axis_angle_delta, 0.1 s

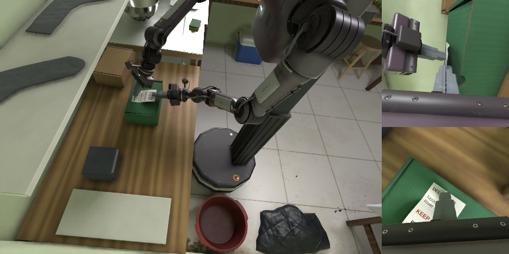R 598 -1 96, 40 31 -86, 62 -79 0, 0. L 506 1 97, 99 -3 -14, -14 0 -99, 0. Base. Camera 395 626 824, -8 -53 -85, -100 -1 10

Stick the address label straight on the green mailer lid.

right position: -0.1 0.0 -0.6; rotation: -0.58 0.81 0.08 0.4
left position: -0.1 -0.1 0.1; gripper: 1.5
base: 0.0 0.0 0.0
